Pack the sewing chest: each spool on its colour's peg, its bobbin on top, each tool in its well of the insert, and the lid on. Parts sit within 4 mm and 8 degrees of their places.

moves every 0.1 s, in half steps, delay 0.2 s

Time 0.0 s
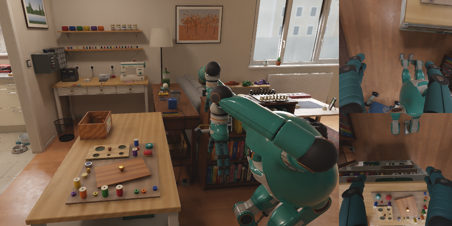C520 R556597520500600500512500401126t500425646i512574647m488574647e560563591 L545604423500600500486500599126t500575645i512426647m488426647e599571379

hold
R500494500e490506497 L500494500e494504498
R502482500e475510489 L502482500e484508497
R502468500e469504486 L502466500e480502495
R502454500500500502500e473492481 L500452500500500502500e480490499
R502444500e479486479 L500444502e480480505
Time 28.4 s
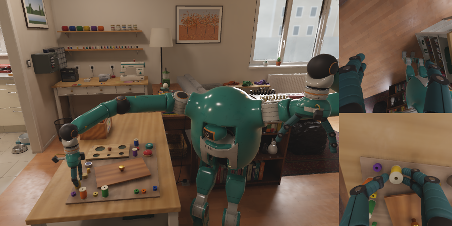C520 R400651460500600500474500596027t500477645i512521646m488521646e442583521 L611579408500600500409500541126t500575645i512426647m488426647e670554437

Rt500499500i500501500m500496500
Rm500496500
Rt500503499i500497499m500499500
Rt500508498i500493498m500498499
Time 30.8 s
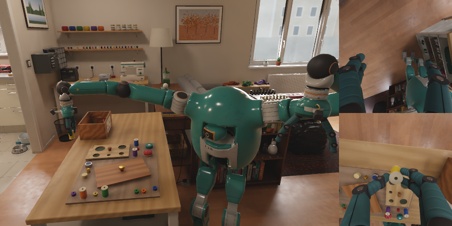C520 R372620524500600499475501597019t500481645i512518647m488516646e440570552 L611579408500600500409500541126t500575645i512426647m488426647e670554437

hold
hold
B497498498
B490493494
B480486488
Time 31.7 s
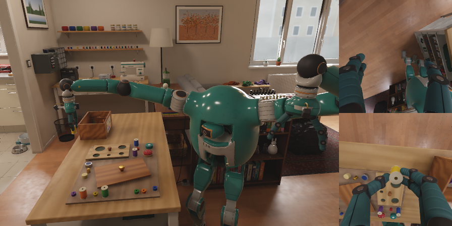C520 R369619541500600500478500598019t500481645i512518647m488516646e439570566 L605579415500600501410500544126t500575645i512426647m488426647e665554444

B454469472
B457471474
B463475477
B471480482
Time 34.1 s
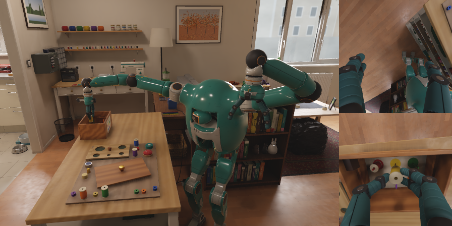C520 R366634613498600500492500600019t500481645i512518647m488516646e440573630 L582579454500600500417500556126t500575645i512426647m488426647e645554473

R501518498
R500510500
hold
hold
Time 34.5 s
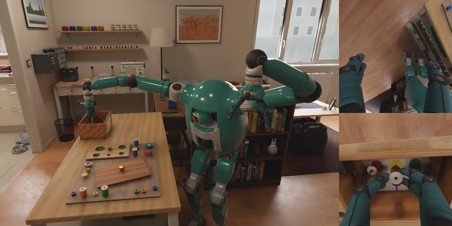C520 R366638613498600500492500600019t500481645i512518647m488516646e440575630 L582579454500600500417500556126t500575645i512426647m488426647e646554473

R499516502
R499534502
R500544500
R500544500
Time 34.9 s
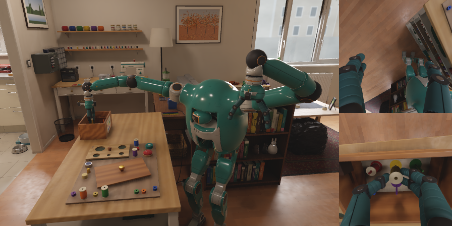C520 R366641613498600500492500600019t500481645i512518647m488516646e440575630 L582579454500600500417500556126t500575645i512426647m488426647e645554473

R497538501
R497530501
R499516502
R499506502
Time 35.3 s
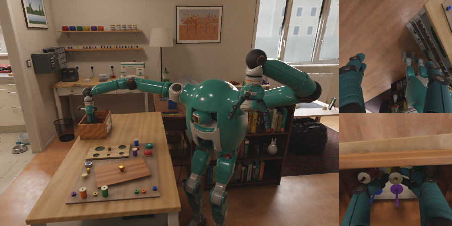C520 R366649613499600500492500600019t500480645i512517647m488516646e439578629 L582579454500600500417500556126t500575645i512426647m488426647e645554473

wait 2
Rt500505498i500495498m500497499
Rt500501500i500499500m500499500
Rt500499500i500502500m500502500
R498496499t500498500i500503500m500503500
R500476500t500497500i500504500m500504500
R500450500t500493500i500508500m500508500
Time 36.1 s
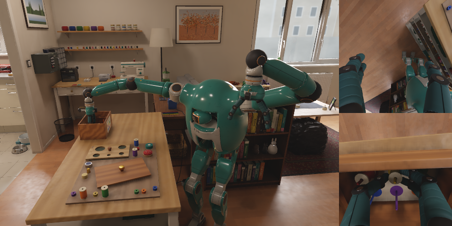C520 R366651613498600500492500600021t500479646i512518647m488516646e439579629 L582579454500600500417500556126t500575645i512426647m488426647e645554473

R502420501t500495500m500508500
R507404494
R527402476
R551418451
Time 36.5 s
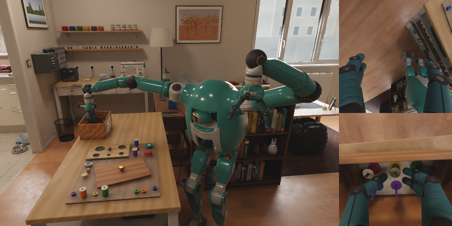C520 R366641613498600500492500600034t500473646i512525647m488523646e439575630 L582579454500600500417500556126t500575645i512426647m488426647e645554473

R573454428
R588490414
R594512408499502497500
R596518409
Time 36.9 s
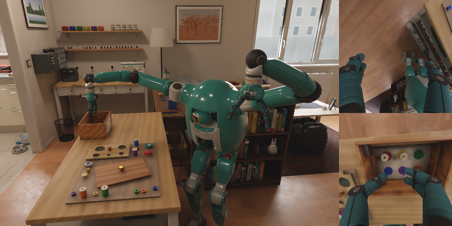C520 R376624603497600500492499600037t500472646i512527647m488526646e444568637 L582579454500600500417500556126t500575645i512426647m488426647e645554473

R597518407500500496500
R594516408
R594518408
R597518407499502497500
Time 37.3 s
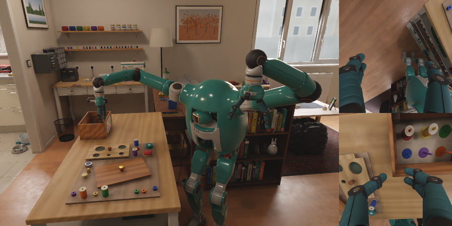C520 R394626586498600501493499600037t500472646i512527647m488526646e446566640 L582579454500600500417500556126t500575645i512426647m488426647e645554473

R594518408e481508456
R594518408
R594514408
R595518411501502498500
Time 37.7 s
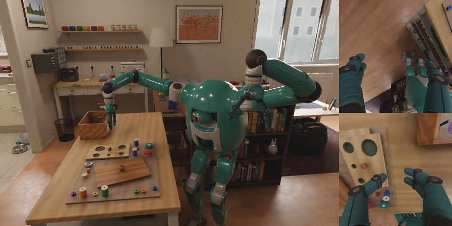C520 R415630566498600501493499600037t500472646i512527647m488526646e442568633 L582579454500600500417500556126t500575645i512426647m488426647e645554473

R594516408
R593516410e486518409
R586516418499500497500e491514415
R575520430e496518417
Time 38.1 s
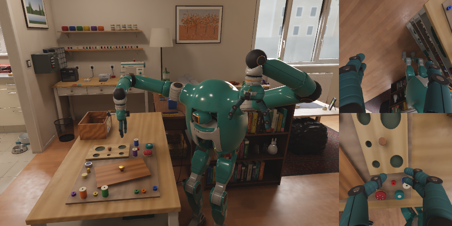C520 R437634544499600501494499600037t500472646i512527647m488526646e437572618 L582579454500600500417500556126t500575645i512426647m488426647e645554473

R554526450e500520435
R531526469e501516460
R515518484e502506479
hold
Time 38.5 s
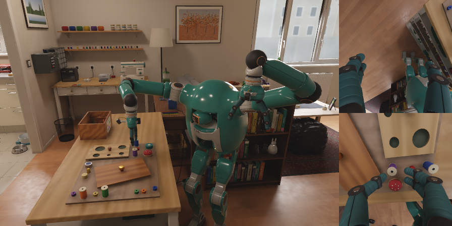C520 R453639529500600501494499600037t500472646i512527647m488526646e436575600 L582579454500600500417500556126t500575645i512426647m488426647e645554473

hold
hold
R496512500
R494526500
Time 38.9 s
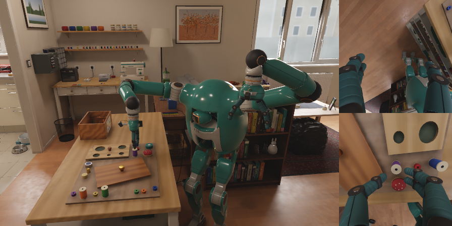C520 R455641526500600500494500600037t500472646i512527647m488526646e436576598 L582579454500600500417500556126t500575645i512426647m488426647e645554473

R496536500
R497540501
R498534499
R500522500
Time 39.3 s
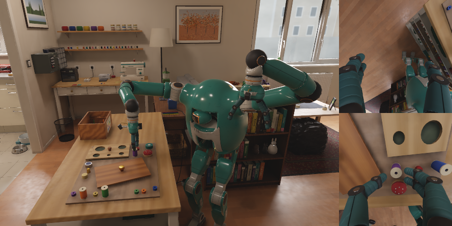C520 R455646527500600500494500600037t500472646i512527647m488526646e436578598 L582579454500600500417500556126t500575645i512426647m488426647e645554473

R500510500
R500504500
hold
hold
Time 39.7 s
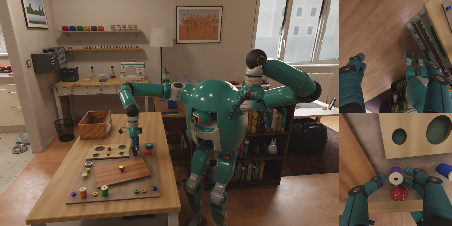C520 R454651527500600500494500600037t500472646i512527647m488526646e436581598 L582579454500600500417500556126t500575645i512426647m488426647e645554473

Rt500505500i500495500m500496501
R503498499t500506500i500494500
Rt500506500m500495500
Rt500506500i500494500m500494500
Rt500506500i500494500m500494500
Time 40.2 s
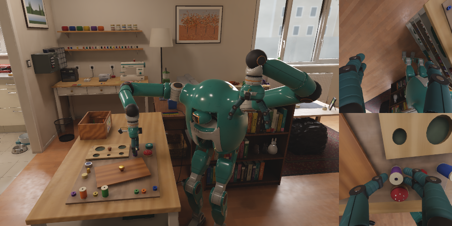C520 R455651526500600500494500600031t500476646i512523647m488524647e436581597 L582579454500600500417500556126t500575645i512426647m488426647e645554473

Rt500506500i500494500m500494500
Rt500500499i500499499m500494499
Rt500504498i500496498m500497499
Rt500509497i500493498m500495498
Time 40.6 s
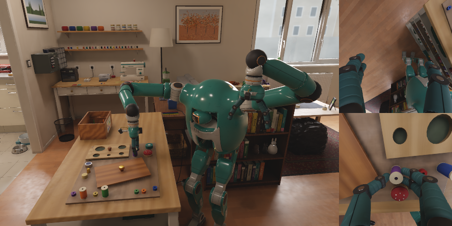C520 R455651526500600500494500600021t500481646i512519648m488518647e436581597 L582579454500600500417500556126t500575645i512426647m488426647e645554473

Rt500511497i500493498
Ri500493498m500495498
R499498502m500494498
R499482502i500492498
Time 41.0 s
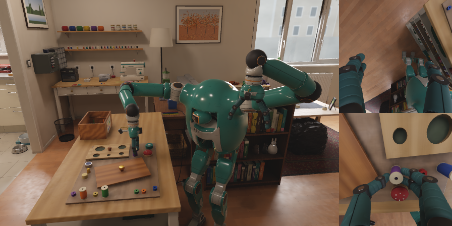C520 R455651526500600500494500600019t500481646i512519647m488517647e436581597 L582579454500600500417500556126t500575645i512426647m488426647e645554473

R495466507
R476460527
R455460553
R438464576
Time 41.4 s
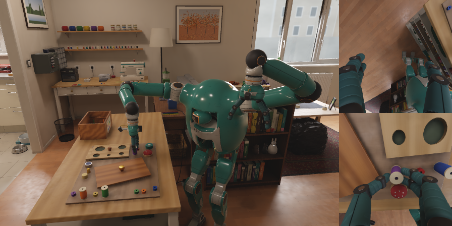C520 R454647527500600500494500600019t500482646i512519647m488517647e436579599 L582579454500600500417500556126t500575645i512426647m488426647e645554473

R429466588
R425466593
R425466593
R423466592
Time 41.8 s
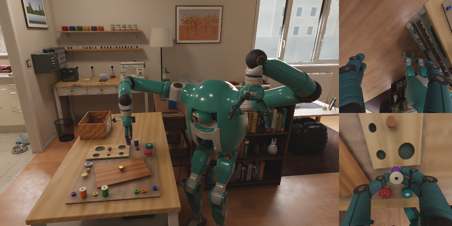C520 R442639542500600500494500600019t500482646i512519647m488517647e437573616 L582579454500600500417500556126t500575645i512426647m488426647e645554473

R423466592
R423466592
R425466593
R424466595
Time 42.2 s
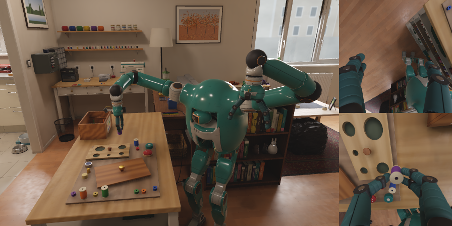C520 R425632562500600500494500600019t500482646i512519647m488517647e443567634 L582579454500600500417500556126t500575645i512426647m488426647e646554473

R424466595
R422466594500498500500
R423466592e515498523
R425466593
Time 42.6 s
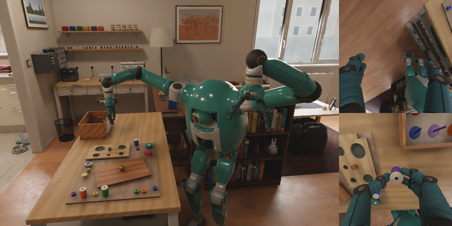C520 R411625580500600500494500600019t500482646i512519647m488517647e449563645 L582579454500600500417500556126t500575645i512426647m488426647e646554473

R426470591
R432484585501500503500t500510496i500490496m500493497
R442500572t500511496m500492497
R462522547i500489496
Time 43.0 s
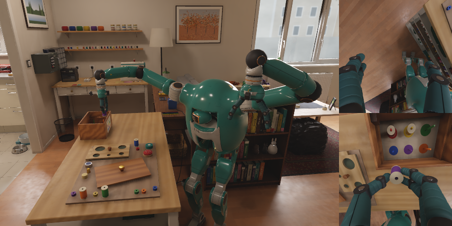C520 R393617603501600500494500600019t500482646i512519647m488517647e451562648 L582579454500600500417500556126t500575645i512426647m488426647e646554473

R480534522t500512496i500490497
R493524506
hold
R500502500
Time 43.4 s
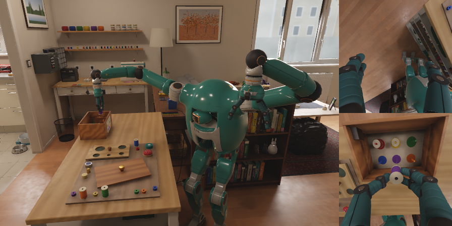C520 R384620614501600500493500600019t500482646i512518647m488517646e450563647 L582579454500600500417500556126t500575645i512426647m488426647e646554473

hold
R500502500
R501514498
R498530499501500503500
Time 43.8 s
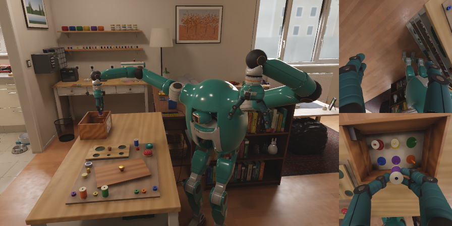C520 R384621614500600500493500600018t500482646i512519647m488517646e450563647 L582579454500600500417500556126t500575645i512426647m488426647e646554473

R498542499
R498544499501500503500
R500542500
R500536500
